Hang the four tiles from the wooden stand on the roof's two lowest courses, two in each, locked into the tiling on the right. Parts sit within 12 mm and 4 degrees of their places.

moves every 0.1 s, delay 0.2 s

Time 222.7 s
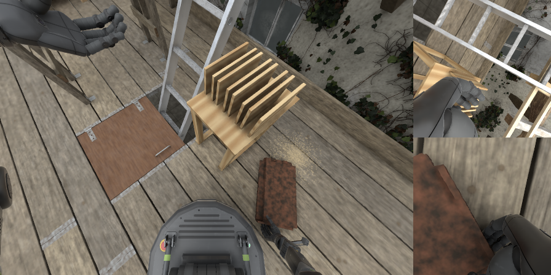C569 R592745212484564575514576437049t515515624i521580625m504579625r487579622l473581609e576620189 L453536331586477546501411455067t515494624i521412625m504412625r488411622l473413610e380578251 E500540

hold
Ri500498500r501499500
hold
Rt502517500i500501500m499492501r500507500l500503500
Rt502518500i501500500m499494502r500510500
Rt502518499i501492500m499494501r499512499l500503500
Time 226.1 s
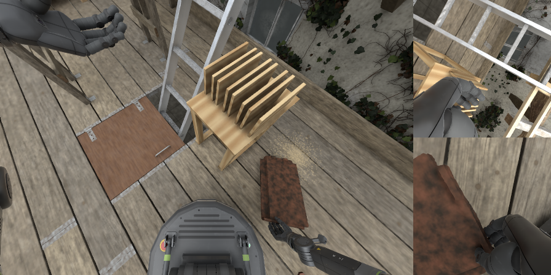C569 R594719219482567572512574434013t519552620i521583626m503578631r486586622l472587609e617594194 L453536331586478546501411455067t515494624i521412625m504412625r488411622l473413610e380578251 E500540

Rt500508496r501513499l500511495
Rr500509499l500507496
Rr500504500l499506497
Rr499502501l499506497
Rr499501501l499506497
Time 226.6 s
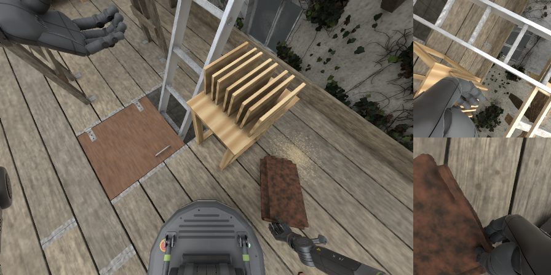C569 R594719219483567573512575434013t518553620i521584626m503578631r486602621l473598606e617594194 L453536331586478546501411455067t515494624i521412625m504412625r488411622l473413610e380578251 E500540

hold
hold
R504490509499499499500
R505483513497499500500
R506477516496499500500
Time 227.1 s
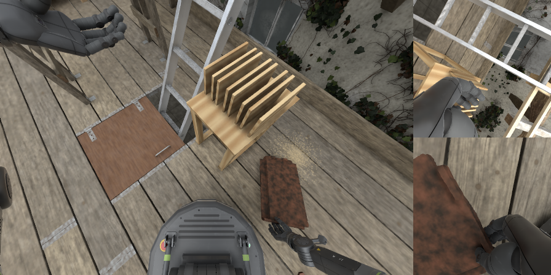C569 R594719219483567573512574434013t518553620i521584626m503578631r485604622l472604602e617594194 L453536331586478546501411455067t515494624i521412625m504412625r488411622l473413610e380578251 E500540

R507474518495500500500
R506470521494501500500
R505468520493502500500
R505467522492504498500
R507467524492506497500
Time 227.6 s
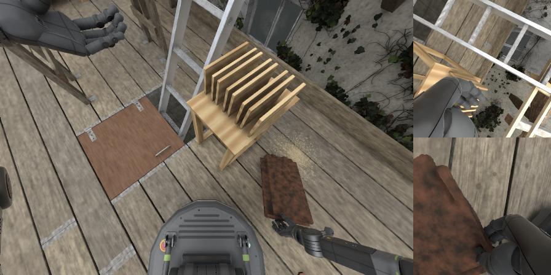C569 R595708225483573566510568427013t519553620i521584626m503578631r485604622l472604602e625586206 L453536331586478546501411455067t515494624i521412625m504412625r488411622l473413610e380578250 E500540

R508468526492508496500
R508469527492508496500
R507470528492508495500
R508471530491509494500
R508472531491509493500
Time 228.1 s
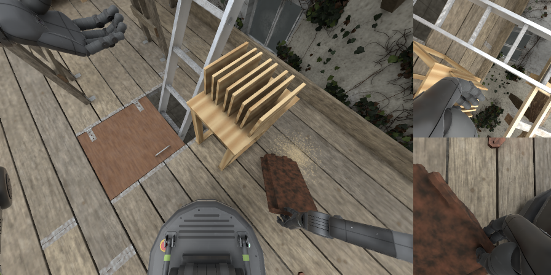C569 R598694234493583555503555417013t517553620i522584626m502578630r485604622l472604602e632574217 L453536331586477546501411455067t515494624i521412625m504412625r488411622l473413610e380578250 E500540

R508473533492508494500
R508474534492507494500
R509476534492506494500
R509477535492504495500
R510478536492502497500
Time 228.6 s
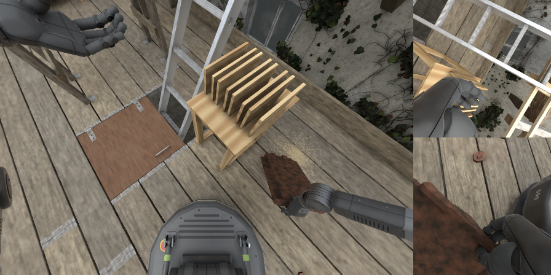C569 R601682246509591540494540409012t515554619i522584626m502578630r485604622l472604602e633568223 L453536331586477546501411455067t515494624i521412625m504412625r488411622l473413610e380578251 E500540

R511480537493501499500
R511482536494500499500
R511485534495499499500r500502500
R511487532495498500500
R510490528496499500500
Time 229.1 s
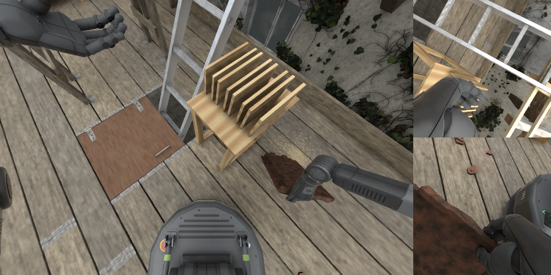C569 R603672260512596525492526404012t515554619i522584626m502578630r485604622l472604602e632568229 L453536331586477546501411455067t515494624i521412625m504412625r488411622l473413610e381578251 E500540

R509493525498499500500
R508497517
hold
R506503506502499499500
hold
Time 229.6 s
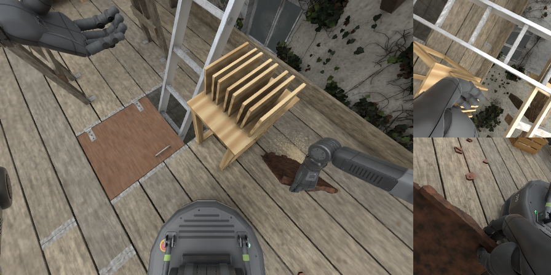C569 R605667268510598517492518402012t515554619i521584626m502578630r485606622l472604602e631570234 L453536331586477546501411455067t515494624i521412625m504412625r488411622l473413610e381578251 E500540

hold
Rt495475508i500499500m500499500
Rt496476506i500499500m500499500
Rt495474505i501500500m501500500
Rt497479501i502496501m500498500
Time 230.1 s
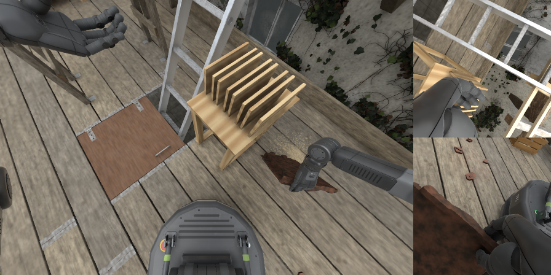C569 R605668269511598517492518402024t513543624i519586626m502579630r485606622l472604602e630570234 L453536331586477546501411455067t515494624i521412625m504412625r488411622l473413610e381578251 E500540

Rt496477500i502493501m500497500r499500500
Rt497478499i502492501r499499501
Rt497481498i502491501m501497500
Rt498488498r499498501
Rt499494498r499496501
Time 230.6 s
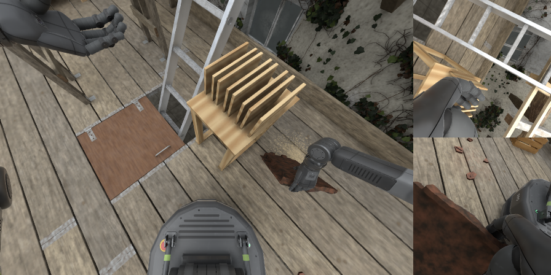C569 R605668269511598517492518402064t507508625i518591625m502582631r485607622l472604602e630570234 L453536331586477546501411455067t515494624i521412625m504412625r488411622l473413610e380578250 E500540

Ri502490501
Rr500495501
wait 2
Rr501497500
Rr501498500
Rr501500500
Rr500501500
Rr498502501
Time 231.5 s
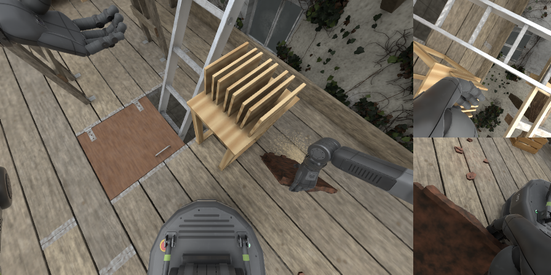C569 R605668269511598517492518402072t506499623i517590625m502582631r486605622l472604602e630570234 L453536331586477546501411455067t515494624i521412625m504412625r488411622l473413610e380578250 E500540

Ri503490500
Rr497501501
Ri503490501r498499500
hold
Rr499500499
hold
Rr500500499
Rr501498499
Ri503489501r502496500
Rr502495501
Rr501496503
R505501505i502489501r500495503l499500500
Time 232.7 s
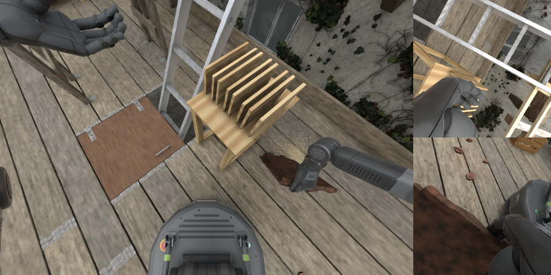C569 R605668268511598517492518402072t506499623i517590625m502582631r486606621l472604602e630570234 L453536331586477546501411455067t515494624i521412625m504412625r488411622l473413610e381578251 E500540

Rr498495503
Rr497497502l499501500
Rr496499501l500502499
Rr496500499l501503498
Rm500498499r497502498l501501500
Rr497504497
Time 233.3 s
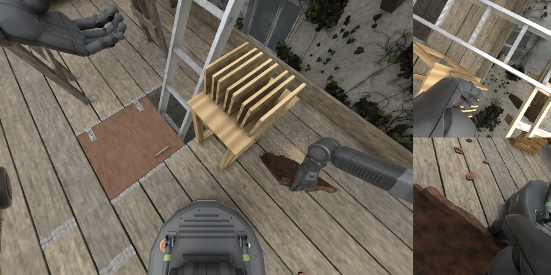C569 R605668268511598517492518402071t506499623i516588625m502581631r485605623l471605602e630570234 L453536331586477546501411455067t515494624i521412625m504412625r488411622l473413610e381578251 E500540

Rr499503497l501499501
Rm501498500r501499500
Rr502498501
Rr502498502
hold
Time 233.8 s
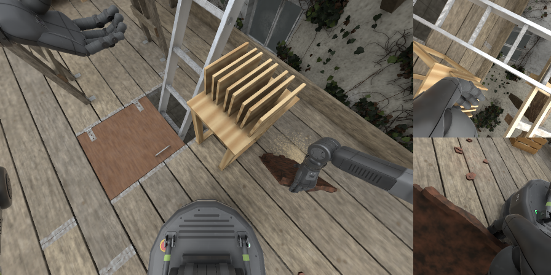C569 R605668269511598517492518402071t506499623i516589625m502582630r483608620l471605602e630570234 L453536331586477546501411455067t515494624i521412625m504412625r488411622l473413610e381578251 E500540

hold
Rr500498501
Rr499497501
Rr499496501l500501499
Rr499495501l500502499
Rr499495501l500503498
Rl500504497
Rr499497501l500501499
Rm500498500l500499500
Ri505496501m500496500r499498501
Rr499499501
